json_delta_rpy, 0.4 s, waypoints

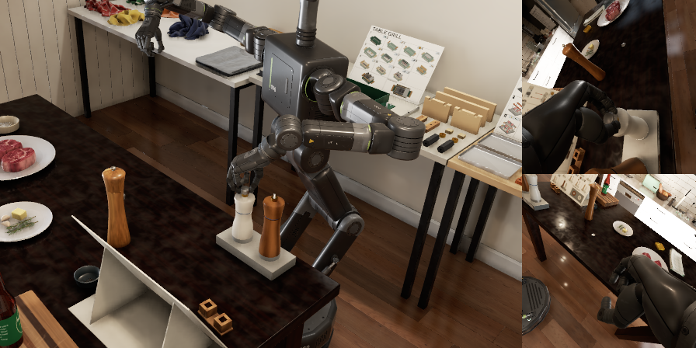R 371 -399 302, -16 19 -97, 76 64 0, 15, tips 17 26 107, 18 68 107, 6 44 74, -10 40 66, -21 39 60. L 357 374 199, 0 0 -100, -81 59 0, 13, tips 18 -32 124, 24 -57 125, 5 -62 124, -10 -40 59, -21 -40 54. Base. Camera 941 1566 1056, -40 -76 -52, -90 43 7

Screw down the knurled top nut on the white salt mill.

{"right": {"position": {"x": 0.2, "y": 0.1, "z": 0.0}, "thumb": {"thumb_x": 0.0, "thumb_y": 0.0, "thumb_z": 0.1}, "index": {"index_x": 0.0, "index_y": 0.1, "index_z": 0.1}, "middle": {"middle_x": 0.0, "middle_y": 0.1, "middle_z": -0.1}, "ring": {"ring_x": 0.1, "ring_y": 0.0, "ring_z": 0.1}, "little": {"little_x": 0.3, "little_y": 0.1, "little_z": -0.4}}, "left": {"position": {"x": 1.0, "y": -0.1, "z": 0.6}, "rotation": {"roll": 0.0, "pitch": 0.0, "yaw": -3.5}, "grip": 0.01, "thumb": {"thumb_x": -1.0, "thumb_y": -32.0, "thumb_z": -14.0}, "index": {"index_x": -4.0, "index_y": 16.1, "index_z": -6.7}, "middle": {"middle_x": 1.0, "middle_y": 16.0, "middle_z": -7.0}, "ring": {"ring_x": 0.0, "ring_y": -0.9, "ring_z": -2.3}, "little": {"little_x": -0.2, "little_y": -1.2, "little_z": -2.6}}, "base": {"forward": 0.0, "left": -0.1, "turn_left": 0.0}}
